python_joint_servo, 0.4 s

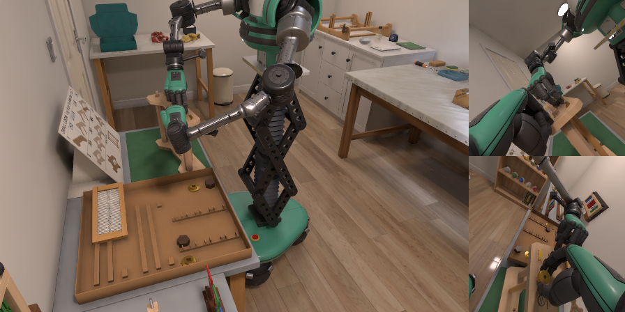R joints 79 14 -97 90 81 -45 0, 393 146 248, -3 -1 -100, 22 98 -1, 18, tips 15 31 124, 24 65 125, 7 63 125, -10 42 56, -22 42 51. L joints 37 48 -45 57 145 -94 -107, 427 241 238, -7 -73 -68, 5 68 -73, 0, tips 21 -44 81, 17 -47 124, 6 -43 75, -10 -40 66, -23 -39 59. Torso joints 437. Base. Camera 565 1252 750, -27 -80 -54, -95 32 0
right.servo_j([1.375, 0.249, -1.688, 1.575, 1.406, -0.778, 0.000])
right.gripper.move(0.018)
right.move_thumb(0.015, 0.031, 0.124)
right.move_index(0.024, 0.065, 0.125)
right.move_middle(0.007, 0.063, 0.125)
right.move_ring(-0.010, 0.042, 0.056)
right.move_little(-0.022, 0.042, 0.051)
left.servo_j([0.643, 0.837, -0.793, 0.988, 2.525, -1.632, -1.876])
left.gripper.move(0.000)
left.move_thumb(0.021, -0.044, 0.081)
left.move_index(0.017, -0.047, 0.124)
left.move_middle(0.006, -0.043, 0.075)
left.move_ring(-0.010, -0.040, 0.066)
left.move_little(-0.023, -0.039, 0.059)
torso.move(0.437)
base.move(0.000, 0.000, 0.000)

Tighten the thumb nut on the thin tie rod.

right.servo_j([1.390, 0.246, -1.714, 1.619, 1.242, -0.786, 0.275])
right.gripper.move(0.003)
right.move_thumb(0.019, 0.061, 0.111)
right.move_index(0.021, 0.048, 0.119)
right.move_middle(0.006, 0.048, 0.117)
right.move_ring(-0.011, 0.043, 0.056)
right.move_little(-0.021, 0.041, 0.052)
left.servo_j([0.644, 0.823, -0.802, 0.956, 2.509, -1.638, -1.890])
left.move_index(0.024, -0.027, 0.114)
left.move_ring(-0.009, -0.040, 0.066)
left.move_little(-0.022, -0.039, 0.060)
